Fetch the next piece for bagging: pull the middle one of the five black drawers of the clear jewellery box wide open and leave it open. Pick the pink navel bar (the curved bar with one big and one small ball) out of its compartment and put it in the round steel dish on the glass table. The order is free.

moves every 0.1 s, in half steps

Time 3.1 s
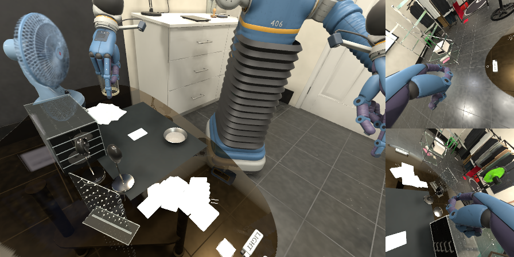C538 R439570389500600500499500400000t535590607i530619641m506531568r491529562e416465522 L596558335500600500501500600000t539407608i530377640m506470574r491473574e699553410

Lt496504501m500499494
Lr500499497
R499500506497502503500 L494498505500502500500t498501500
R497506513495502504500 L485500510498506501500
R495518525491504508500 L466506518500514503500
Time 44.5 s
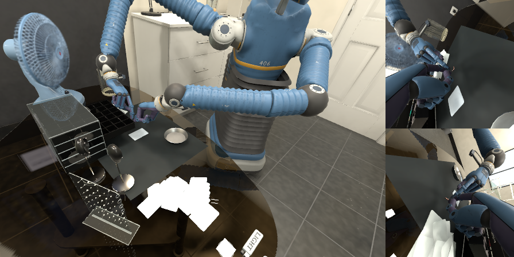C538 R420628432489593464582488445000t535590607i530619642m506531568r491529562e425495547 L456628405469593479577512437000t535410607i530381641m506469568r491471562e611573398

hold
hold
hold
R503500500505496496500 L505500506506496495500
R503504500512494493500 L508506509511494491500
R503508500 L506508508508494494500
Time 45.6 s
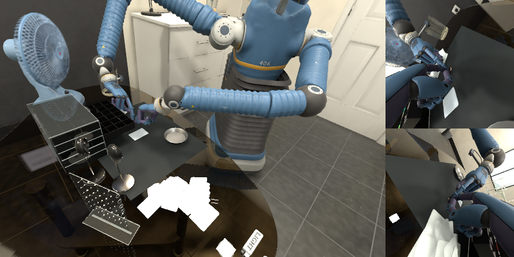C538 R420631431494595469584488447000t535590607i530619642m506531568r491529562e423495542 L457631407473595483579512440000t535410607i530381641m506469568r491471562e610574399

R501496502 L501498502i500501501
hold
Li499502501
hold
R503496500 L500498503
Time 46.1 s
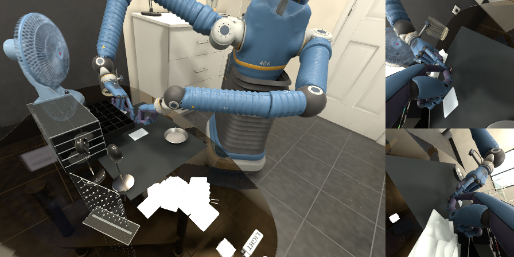C538 R420631432494595469584488447000t535590607i529619642m506531568r491529562e423495542 L457631407473595483579512440000t535410607i529381642m506469568r491471562e610575399

R506498498 L497498505i500502501
R507498496 L495498507499500498500
R506496498 L495498504
R504498499
L500500503i500498499
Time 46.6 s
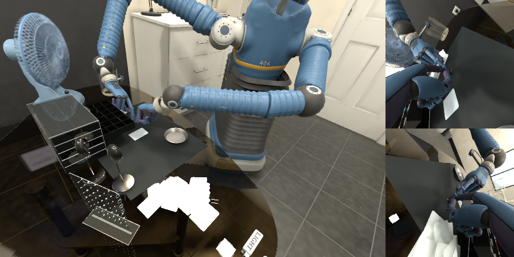C538 R421631431494595469584488447000t535590607i529616642m506531568r491529562e423495541 L456631407473595484579512440000t535410607i529385643m506469568r491471562e609575400

R503496500 L500498503i500497499
R503492500i501503499 L500496503i501496498
R503488500 L500490503
R503486500i501504499 L501486502i501495498
R503484500 L501482502
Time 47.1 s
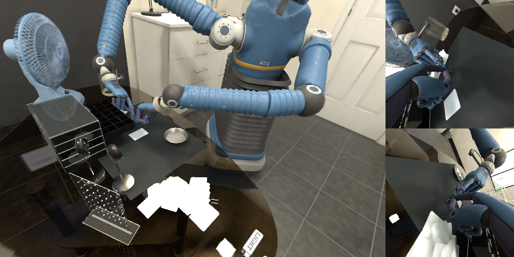C538 R421629431494595469584488447000t535590607i530616643m506531568r491529562e424494541 L456630407473595483579512440000t535410607i530384643m506469568r491471562e609574399

R503484500i500505499 L501484502
R501488502i500503499 L500488503
hold
Ri500504498
Ri500504498
Li500496499
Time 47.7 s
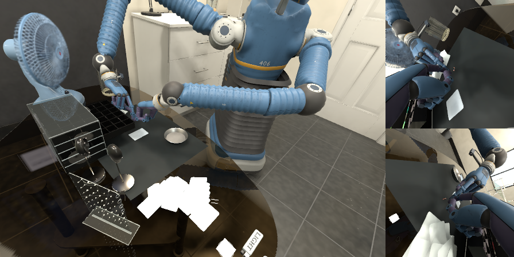C538 R421628431494595469584488447000t535590607i530618642m506531568r491529562e424493542 L455628407474595483579511440000t535410607i530383642m506469568r491471562e609573399

R503496503 L504496502
R499502508 L507496502
R498508510 L510494502502500499500
R499510508 L511494504503498497500
R505506506i500499500 L514494504506494495500i500501500
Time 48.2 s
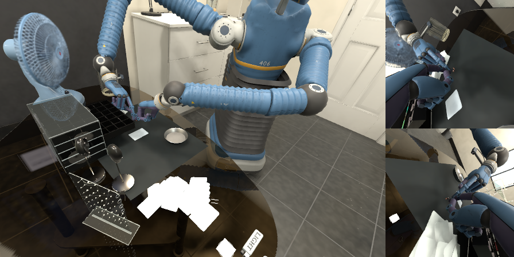C538 R421630432494595469584488447000t535590607i530621641m506531568r491529562e424494542 L457628408475596484580511441000t535410607i530379641m506469568r491471562e610573399

R509500508i500497501 L515494506508494494500i500502501
R512496508 L516494507511494494500i500502501e496498501
R512496508502498499500 L515494509512494493500e494498502
R512496505506498498500 L513496510511492491500e493502504
R512496505509496498500 L512498511511492491500e491506505
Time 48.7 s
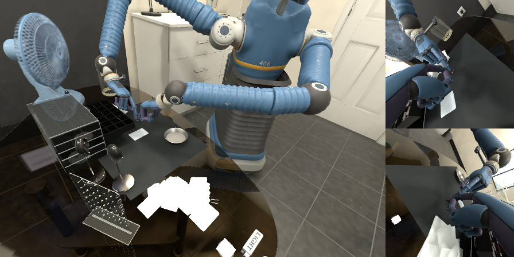C538 R424630434495596472584489447000t535590607i530618642m506531568r491529562e424493542 L461628410482598492584511448000t535410607i530381642m506469568r491471562e611571398

R505494503510496497500 L512498511511492491500
R493494504506496498500 L512496511511492491500
R487494503506496498500 L509498514512492493500
R495496504510494497500 L507500512511494494500
R504496502515492493500 L506500511508494494500
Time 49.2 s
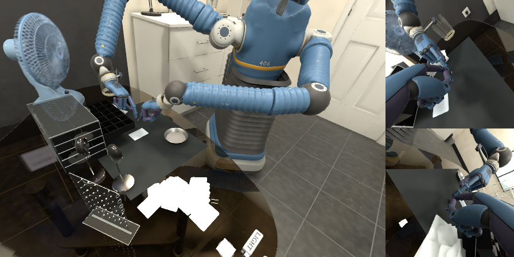C538 R423630435499598480586491451000t535590607i530618642m506531568r491529562e425491536 L463628413489599501588510454000t535410607i530381642m506469568r491471562e611571398

R506496501518490493500e487508453 L506498508508496494500
R507496499518490493500 L504498507505496496500
R509496498518492493500
R509496498516494494500 L503496503500500500500
R512496498512494495500
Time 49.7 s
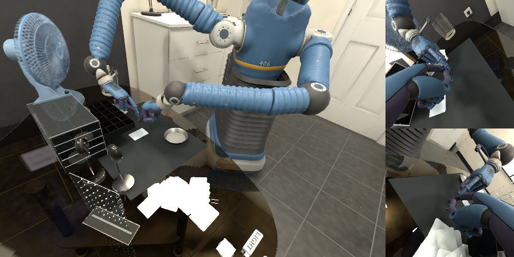C538 R425631435505600495589493456000t535590607i530618642m506531568r491529562e424489526 L464629415491600504590509456000t535410607i530381642m506469568r491471562e611571398

R510494500506496498500
R503490503 L501496502
R496484501
R488482492
R487484487
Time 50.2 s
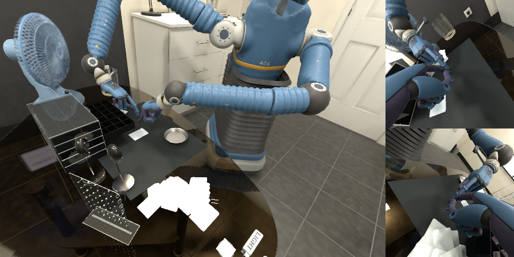C538 R424628434506600497590493457000t535590607i530618642m506531568r491529562e424488524 L464629415491600504589510456000t535410607i530381642m506469568r491471562e611571398

R494492492
hold
hold
hold
R498490501498504501500 L498492494498504501500
R497486500497508503500 L493488488497508503500
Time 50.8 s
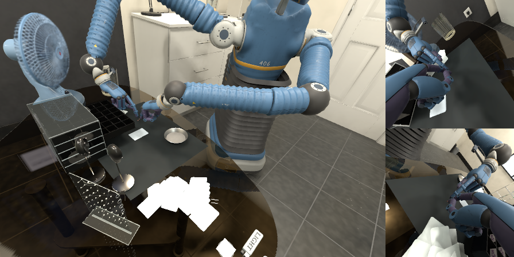C538 R423628434506600497589493456000t535590607i530618642m506531568r491529562e424488524 L464628414491600504589510455000t535410607i530381642m506469568r491471562e610571398

R497484500496508501500 L491486486497510503500
R498488501496508501500 L494486487496508501500
R498492501497506503500 L496490493
L500494497498502501500
hold
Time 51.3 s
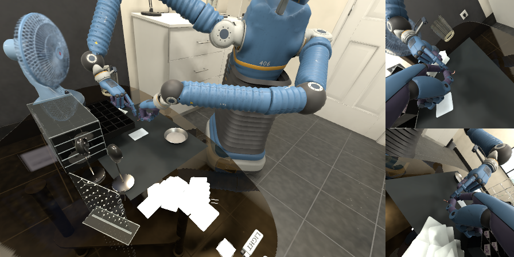C538 R423626433504600493587493451000t535590607i530618642m506531568r491529562e425487526 L462627411490600502586509450000t535410607i530381642m506469568r491471562e608572399

hold
R501494502
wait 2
L501496502
hold
R501494502
hold
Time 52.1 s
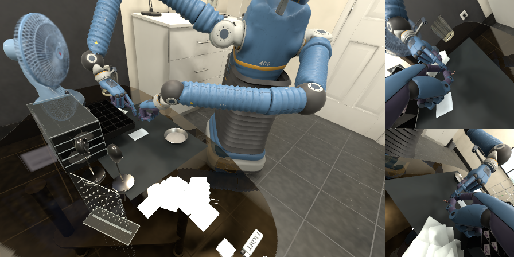C538 R423626433504600494587493451000t535590607i530618642m506531568r491529562e425486527 L462627411490599502586510450000t535410607i530381642m506469568r491471562e608572399

hold
hold
R503504500 L500504500
R503512500 L499512498
R503516500 L497516500
R503514500 L498512501
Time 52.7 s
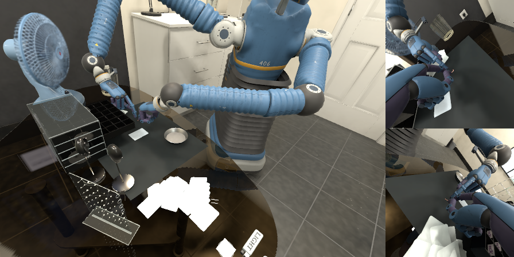C538 R423628433504600494587493451000t535590607i530618642m506531568r491529562e424488526 L461629411490599502586510450000t535410607i530381642m506469568r491471562e608574400

R503510500 L501508502
R503506500 L503506500e489504506
hold
hold
L501498502
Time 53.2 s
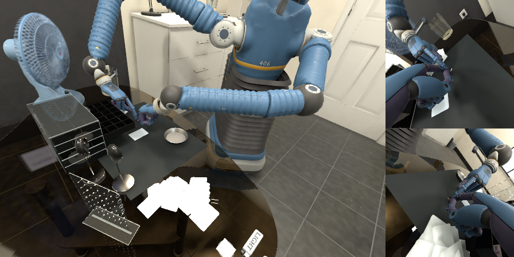C538 R423630433504600494587493451000t535590607i530618642m506531568r491529562e424490525 L461631411490599502586510450000t535410607i530381642m506469568r491471562e608574400

Li499501500
hold
Li499502500
R503496500 L497498503
R506498498 L495498504
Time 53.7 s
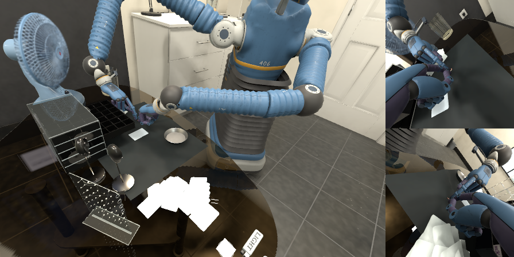C538 R423631433504600494587493451000t535590607i530618642m506531568r491529562e423490525 L461631411490599502586510450000t535410607i530382641m506469568r491471562e607574400

R507498496 L495496504
R507496496 L495496504
hold
hold
R503496500i500503499 L500496503i500499500
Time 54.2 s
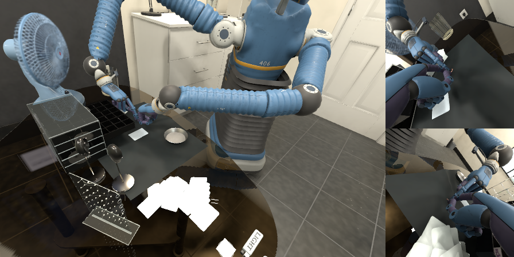C538 R424631432505600493587493451000t535590607i530616642m506531568r491529562e423490525 L460631411490599502586510450000t535410607i529384642m506469568r491471562e606574401

R503492500i500504499 L500494503
R503488500 L501490504i500498500
R502486499i500505499 L503486503i500497499
R501484502 L501484502i500495498
R501486502i500505498 L501484502i500494498
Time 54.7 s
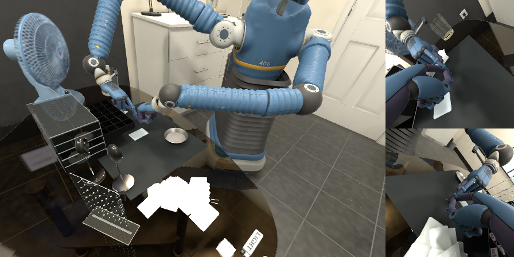C538 R424629432504600494587493451000t535590607i529617643m506531568r491529562e424488525 L460630411490599502586510450000t535410607i529386643m506469568r491471562e606573400

R503490500i500505498 Li500494498
R503494500 Li500494498
Ri501506497 L500496503i500493498
hold
Li501493497
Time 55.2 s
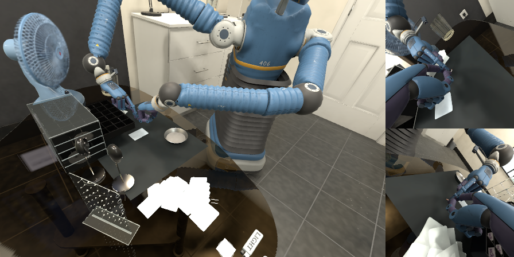C538 R424628432504600494587493451000t535590607i529616643m506531568r491529562e424488525 L460629411490599502586510450000t535410607i529383643m506469568r491471562e606573400

Ri501507497
R506496498i501508497 L501494502i501493497
R507494496 L504494499
R512492495i500508497 L509492498i501492497
R515490493i500508497 L512490495
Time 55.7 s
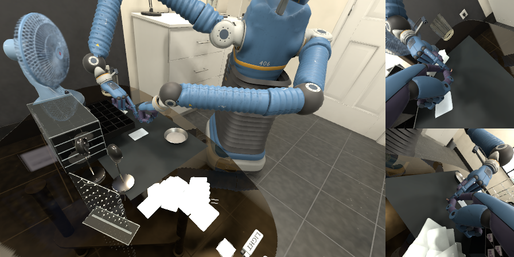C538 R425628432504600494587494451000t535590607i530617642m506531568r491529562e425488525 L461628411490599502586509450000t535410607i530383643m506469568r491471562e607573400

R522490489 L516488492
R527488486i500509497 L522488489i500492496
R533488483 L527488486i500491496
R536486481 L531486485e520498489
R539486478i501509496 L536486481
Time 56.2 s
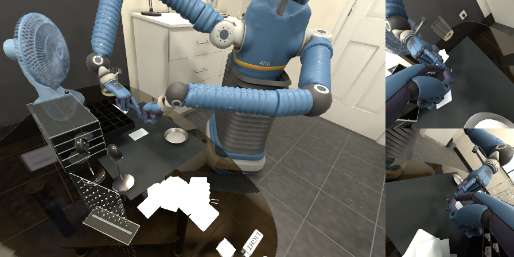C538 R431625428504600494587494451000t535590607i529617643m506531568r491529562e425486523 L467626407490599502586509450000t535410607i529384642m506469568r491471562e614572397

R544486474 L539486478
R547486475i501510495 L542486476
R550486472 L544486474i501490496
R550486472 L545486473e534498488
R551488471 L545486473
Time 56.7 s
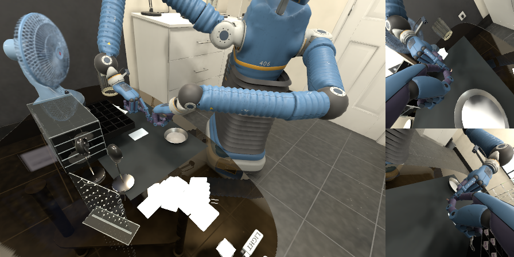C538 R442623421504600494587494451000t535590607i530617642m506531568r491529562e426484519 L478624400490599502586510450000t535410607i529383642m506469568r491471562e625571392

R551488471 L547486472i501489496
R551490471e489520478 L547490475
R551492471e489520478 L545492473
R550492472e491516471 L544492474i500489496
R548494473 L542492476
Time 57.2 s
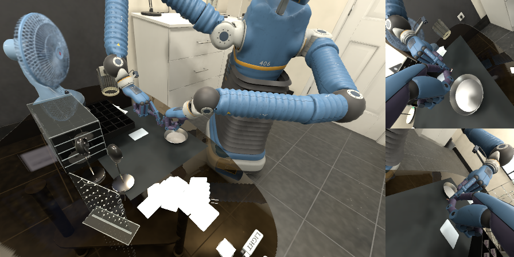C538 R454621414504600494587494451000t535590607i530617642m506531568r491529562e426484514 L491622393490599502586510450000t535410607i530383643m506469568r491471562e636571389

R548494473i500510497 L541494477i500489495
R545496476 L539496478i501488494e527504496
R541498477i500512496 L536496481
R538500479 L531498485i501488495
R534504482i501512495 L527504486
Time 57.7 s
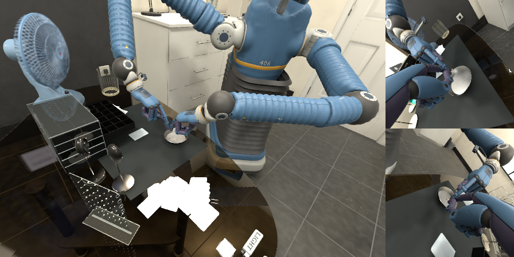C538 R464621408504600494587494451000t535590607i529617643m506531568r491529562e426485507 L501622387490599502586509450000t535410607i529382642m506469568r491471562e646571388

R531504485i500510495 L524504488
R527504488 L521504491i501488494
R521506491i501511495 L515506493
R516506492i501514494 L510506497
R513504494 L507502499i500489495
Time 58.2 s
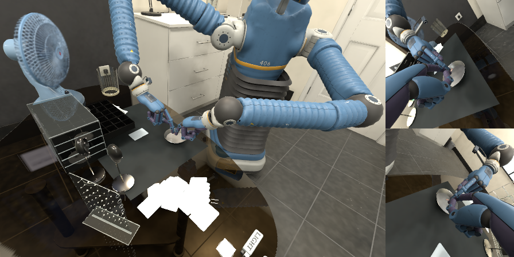C538 R470624405504600494587494451000t535590607i529616643m506531568r491529562e426486502 L506625384490599502586509450000t535410607i530382642m506469568r491471562e650573388

R510502497i501514494 L504500502
hold
Ri502514494
Ri502514493 L498496504
hold
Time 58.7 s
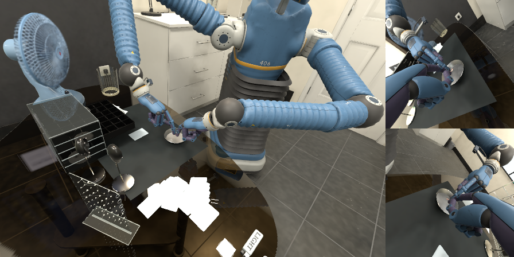C538 R470625405504600494587494451000t535590607i530617642m506531568r491529562e425487501 L507625383490600502586509450000t535410607i529383642m506469568r491471562e651574388

hold
hold
Ri501512495
R504498502 L498500504
R504506502 L498506504
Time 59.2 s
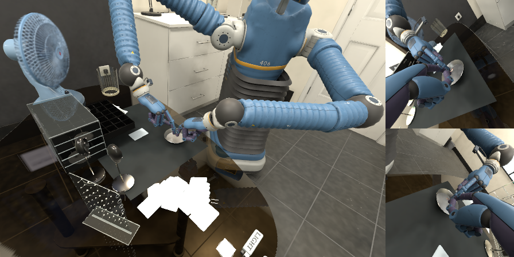C538 R470625405504600494587494451000t535590607i530618641m506531568r491529562e425487501 L507625383490599502586509450000t535410607i529383642m506469568r491471562e651574388

R503512500 L498512504e491508502
R504514499 L498514504
R506514501 L498514504
R506510501 L498512504i501487495
R504508502i500512496 L498508504
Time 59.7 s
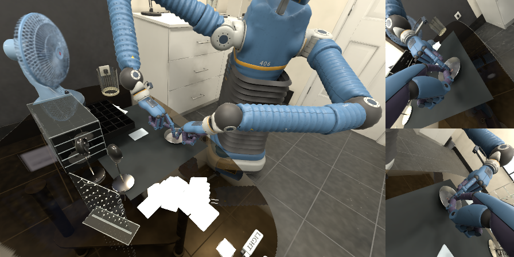C538 R470629405504600494587494451000t535590607i530618642m506531568r491529562e424490500 L507630383490600502586509450000t535410607i529382642m506469568r491471562e651576388

R506504501 L498504504i501487495
Ri500513495
R504500499i501513494
Ri501514494
Ri501513494 Li501488495
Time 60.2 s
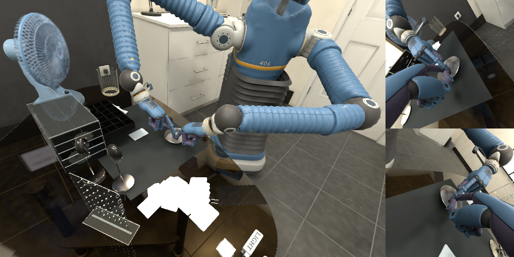C538 R470630405505600493587493451000t535590607i530620642m506531568r491529562e423492500 L507631383490599502586510450000t535410607i530380642m506469568r491471562e651576388

hold
Ri501513493 Li501486493
R504498502 L499500506i501489494
R501498504 L503500503i501487493
R498496504i500510495 L506498501i501486493
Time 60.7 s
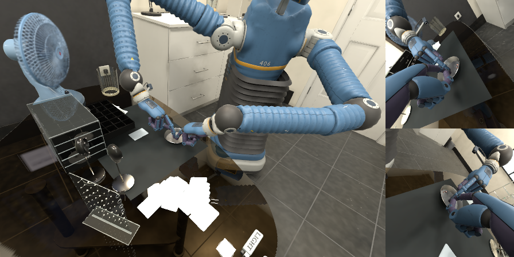C538 R470630405504600493587493451000t535590607i530622641m506531568r491529562e423492500 L507631383490599502586510450000t535410607i530379641m506469568r491471562e651577388

R497494505i500508496 L507496499i501488494
R495490507i500506497 L507490499
R495484507 L504484499
R497470505 L506470498i501496497
R497458505 L509458498i501497498
